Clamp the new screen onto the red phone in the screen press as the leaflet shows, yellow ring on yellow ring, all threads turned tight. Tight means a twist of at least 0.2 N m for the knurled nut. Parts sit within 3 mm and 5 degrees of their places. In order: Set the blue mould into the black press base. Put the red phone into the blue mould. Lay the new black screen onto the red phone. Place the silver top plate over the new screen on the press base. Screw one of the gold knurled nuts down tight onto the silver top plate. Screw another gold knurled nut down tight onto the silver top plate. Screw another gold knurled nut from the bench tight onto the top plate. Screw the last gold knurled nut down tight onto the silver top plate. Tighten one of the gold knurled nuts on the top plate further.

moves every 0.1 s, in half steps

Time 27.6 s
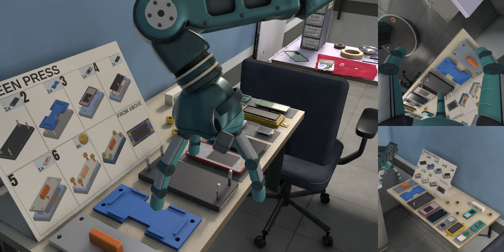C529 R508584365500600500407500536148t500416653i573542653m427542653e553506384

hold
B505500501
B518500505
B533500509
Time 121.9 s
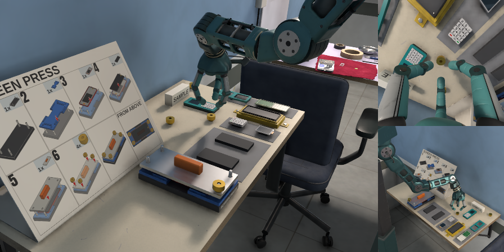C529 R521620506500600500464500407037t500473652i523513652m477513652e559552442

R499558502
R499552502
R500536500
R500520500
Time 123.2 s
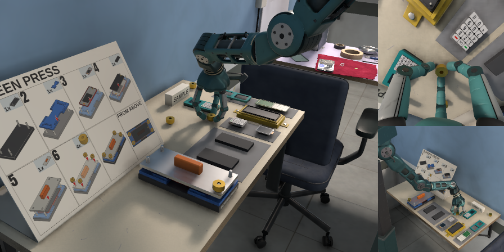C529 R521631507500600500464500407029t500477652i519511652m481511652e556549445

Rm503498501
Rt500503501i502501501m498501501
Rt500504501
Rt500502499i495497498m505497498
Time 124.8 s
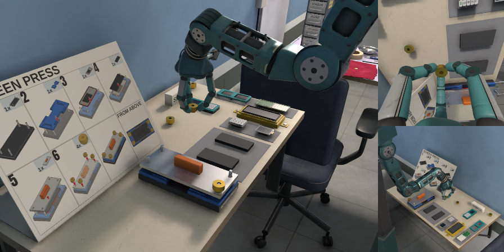C529 R506610479501600501537500407021t500482651i517510652m483510652e567559424

R436502382498426501500i488491493m512492494
R438502387499430502500i488491494m512491494
R444500403499444502500i488491494m512491494
R456502421498460501500i488491493m512491493
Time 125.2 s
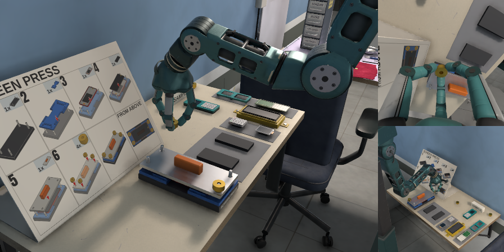C529 R492610453500600501580500440021t500482651i517510652m483510652e567560419

R468504443498478499500i488491493m512491493
R479506465498490499500i488491493m512491493
R490502485i488491493m512491493
R497500495i488491493m512491493
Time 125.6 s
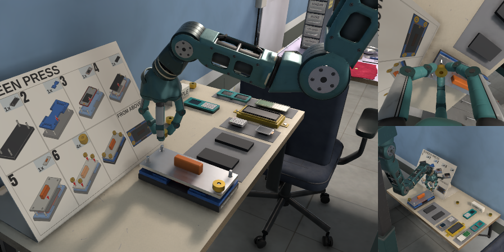C529 R487611445501600500586500449021t500482651i516509652m483510652e565560417

Ri488490493m512491493
Ri488490493m511491493
Ri488490493m511490493
Ri488490493m511490493
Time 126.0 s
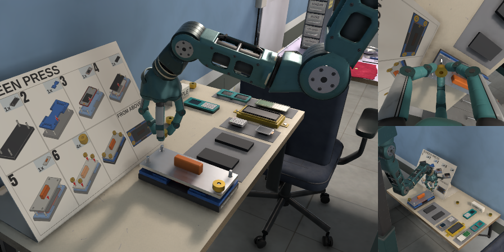C529 R487611445500600500586500449021t500482651i516509652m483510652e565560417

Ri488490493m511490493
Ri489490493m511490493
Ri489490493m511490493
Ri489490493m511490494
Ri489490493m511490494
R500502500i489489493m511490493
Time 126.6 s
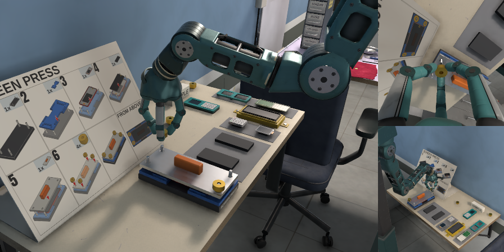C529 R487611445500600500586500449021t500482651i516509652m483510652e565560417

R500514500499500502500i489489493m511490493
R500526500i489489493m511490493
R500526500i489489493m511490493
R499518502i489489493m511490493
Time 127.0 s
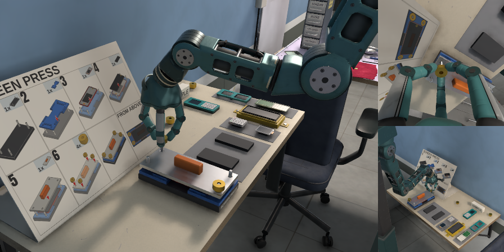C529 R487616445500600500586500449021t500482651i516509652m483510652e566560417

R498512501i489489493m511489494
R500510500i489489493m511489494
R500510500i489489493m511489494
R500512500i489489493m511489493
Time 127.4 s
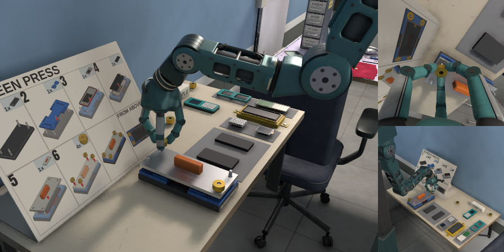C529 R487618445500600500586500449021t500482651i516509652m483510652e566560417

R500514500i489489493m511489493
R498512499i490489493m511489493
Ri490489493m511489493
Ri489489493m510489493
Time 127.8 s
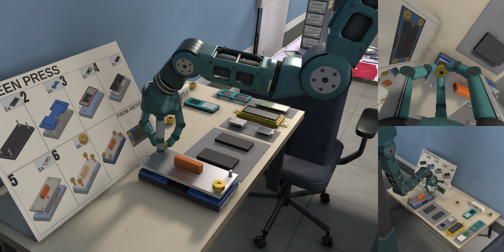C529 R487620445500600500586500449021t500482651i517510652m483510652e566560417

Ri489489494m510489494
Ri489489494m510489494
R500502500500502500500i490489494m510489494
R500502500500506500500t500506497i490489494m509490494
R501502498500518500500i491490495m509490495
R501504498500550500500t500506498i491490495m508490495
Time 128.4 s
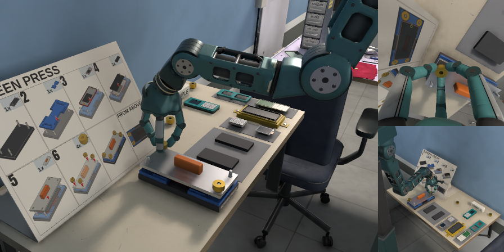C529 R487620445500600500584500446022t500482651i517510652m483510652e565560417

R501504498500582500500i492490495m508490495
R501502498500606500500i492490495m507490495
R501504498499618498500i492490495m507490495
R501504498499624498500i492490495m507490495
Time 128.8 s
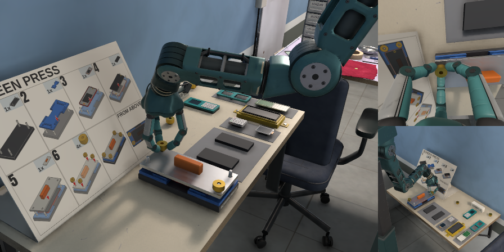C529 R487620445499600500540500408022t500481652i516510652m483510651e557557416

R499502498501628498500t500506497i493490495m507491495
R499502498501628498500t500505498i493490496m507491496
R499502498498626499500i493490496m507491496
R499502498498626499500t500506497i493490495m506491496
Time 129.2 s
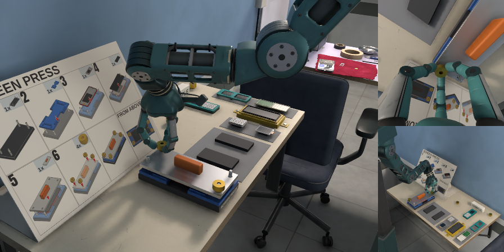C529 R487620445499600500444499417022t500481652i516510652m484509651e542549419

R499502498499628498500i493490496m506491496
R498502499499628498500t500506498i493490496m506491496
R498502499498626499500i493491496m507491496
R498500499498626499500t500506498i493491496m507491496
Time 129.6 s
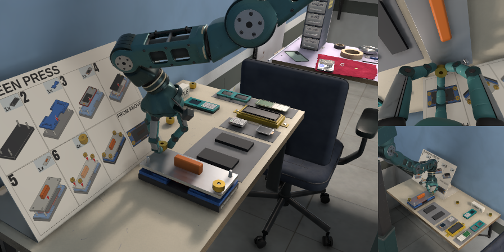C529 R487620445499600501400499492022t500481652i516509652m484510651e529537427

R500500500498628501500i493491496m506491496
R498502499498628501500i493491496m507491496
R498502499496626501500i493491495m507491495
R500502500496626501500i493491495m507491495
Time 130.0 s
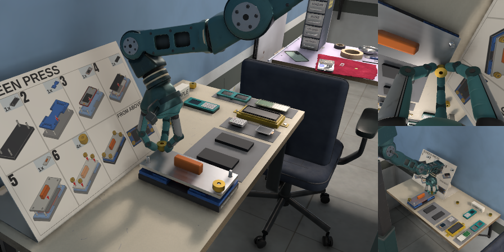C529 R487620445500600501431499572022t500481652i516509652m483510652e532538433

R500502500498628501500i493491496m507491496
R500502500499628502500i493491496m506491496
R500502500499628502500i493491495m506491496
R500502500498628501500i493491496m507491496
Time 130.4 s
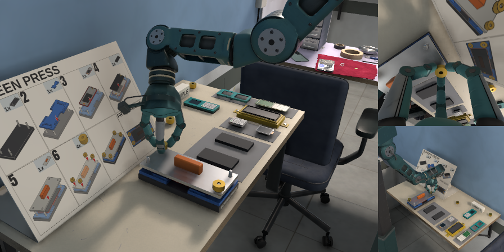C529 R487620445501600501513499599022t500481652i517510652m483510651e547550432

R500502500497628503500i493490495m507491496
R500502500499628502500t500506497i493491496m507491496
R502502501499626502500i493491496m507491496
R502500501499622502500i493491496m507491496
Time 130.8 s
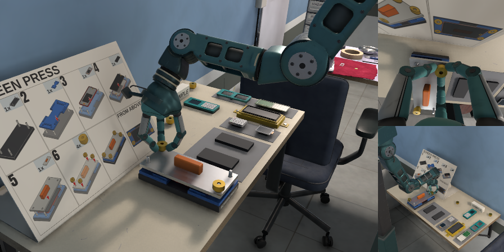C529 R487620445501600500586499551022t500481651i516510652m483510651e561557424

R501500498501614502500t500506498i493491496m507491496
R501500498501594502500i493490496m506491496
R500500500501556502500i493490496m506491496
Ri493490495m506491496
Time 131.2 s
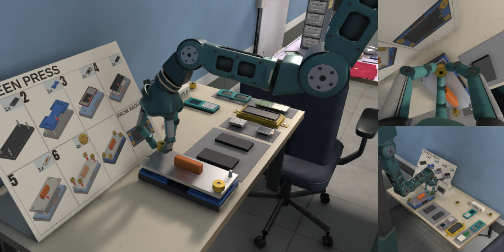C529 R487620445500600500600500490022t500481652i517510652m483510652e566560419

Ri493490495m506491496
Ri493490495m506491496
Rt500504498i495494497m504494497
R501500498500494500500t500501500i499498500m501499500
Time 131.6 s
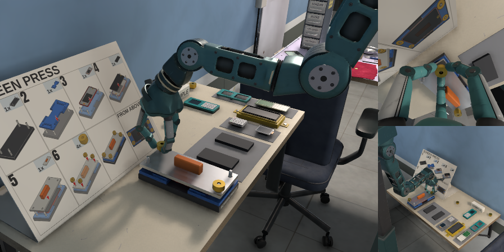C529 R487620445500600500599500489022t500481652i517510652m483510652e566560419

R501500498500476500500t500499500i501500500m499500500
R502500501500440500500t500498500i501501500m499501500
R502500501500408500500t500498500i501501500m498501500
R500500500500388500500i501501500m498501500
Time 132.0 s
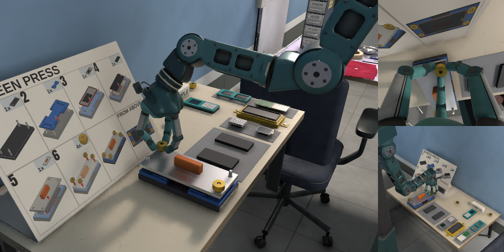C529 R488620444500600500596500526027t500478652i519511652m482510652e565559421

R498500501500378500500
R497500503500376500500
R498498501500374500500
R498498501500374500500t500499500i501500500
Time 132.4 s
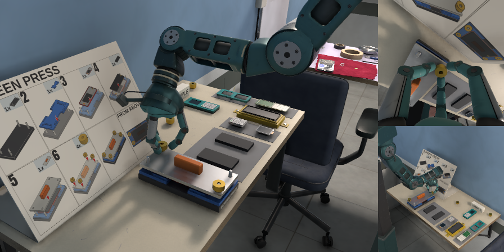C529 R487620445500600501531500595028t500478652i519511652m481511652e553553430

R498498499500374500500m499500500
R500500500501374498500t500498500i501501500
R501500498501374498500
R498498499500374500500m499501500
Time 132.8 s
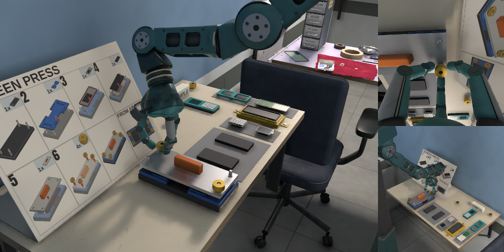C529 R487620445499600500445499584031t500476652i520512652m480512652e537542434

R499498498500374500500
R499498498501374498500
R501500498501374498500
R501500498500376500500
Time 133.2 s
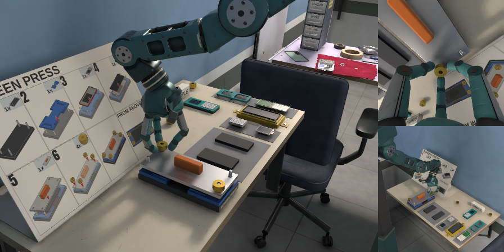C529 R487620445499600500400500510032t500476652i520512652m479512652e528535430

R501500498502376501500
R501500498502374501500
R502500499502374501500
R502502501502374501500
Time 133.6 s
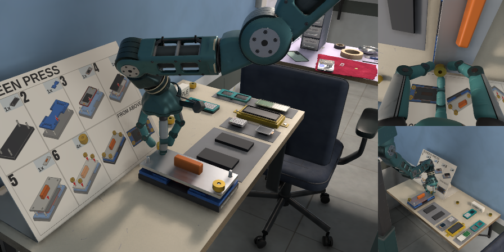C529 R487620444499600499430499429032t500476652i520512652m479512652e536545421

R502502501502374501500
R502500501502374499500
R502500499502376501500
R502500499500376500500
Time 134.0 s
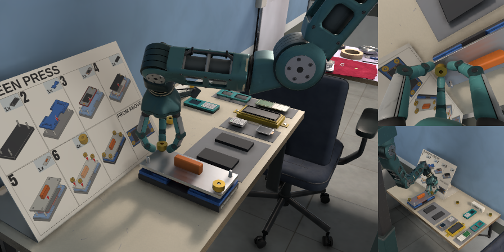C529 R487620444500600499512499401032t500476652i520512652m479512652e552555417

R502500501500376500500
R501500502502382501500
R500500500501388502500
R499500502501416502500
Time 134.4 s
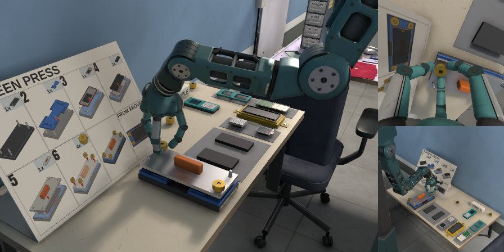C529 R487620444500600500580500440032t500476652i520512652m479512652e564560417

R499500502499458502500
R499502502500488500500
R500500500
hold
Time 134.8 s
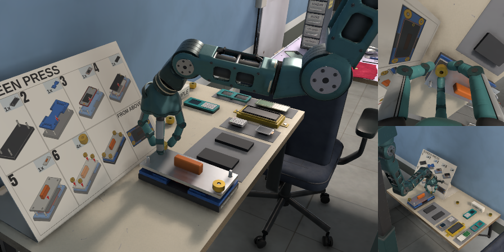C529 R487620445500600500586501449032t500476652i520512652m479512652e566560417

Rt500504500i496498500m503498500
R502500501500502500500
R502502501500508500500t500504500
R500500500500518500500t500501500i498499499m501500500
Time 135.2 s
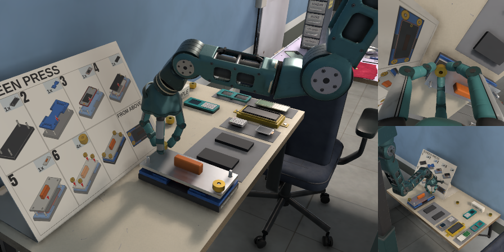C529 R487620445500600500584501446025t500479652i518510653m482511652e566560417

R501500498498542499500t500503498i495497497m504498498
R501500498498574499500
R501502498500600500500t500504498i495497498m504497498
R498500499501614498500t500505498i495497498
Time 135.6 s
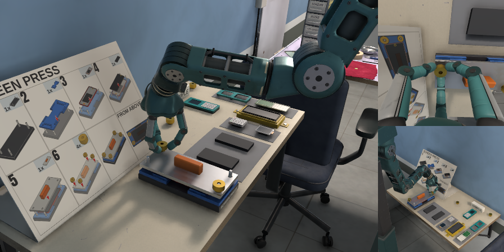C529 R488620445500600499552500415023t500479652i517510652m483510651e561559416

R498500499500622500500t500506498i494496498m505497498
R498500499500626500500t500507498i493496497m506496498
R498500499500626500500i492495496m507495497
R498500499499624498500t500508497i490494495m508495496
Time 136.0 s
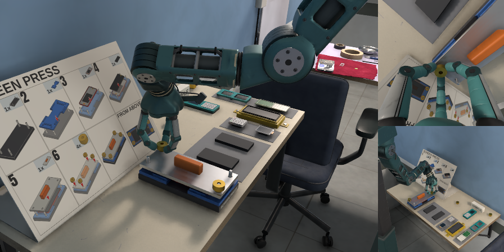C529 R487620445499600500458500409022t500480652i516509652m483510651e547552417

R498500499498624499500m508495496
R498498499498626499500i491494496m508495496
R500498500498626499500i491494496m508495496
R500498500498624499500
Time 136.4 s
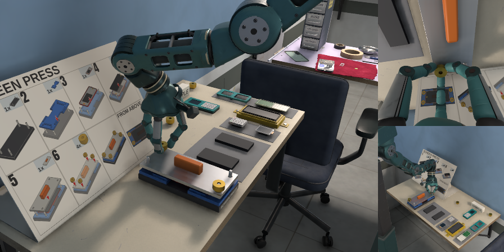C529 R487620445499600500403499476022t500480652i516509652m483510651e532541424

R500498500498624499500
R500498500498624499500
R500498500500626500500
R500498500500626500500
